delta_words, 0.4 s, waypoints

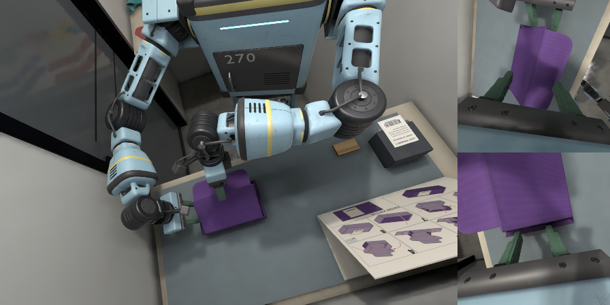R -254 706 88, 38 92 10, 25 0 -97, 45. L -145 593 154, -7 94 -33, -29 30 91, 76. Base. Camera 798, -18 91 38, 98 19 0

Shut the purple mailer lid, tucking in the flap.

R right 1 down 10 tipleft 1 close 1 L right 1 down 7 near 5 tipaway 0 B500500500
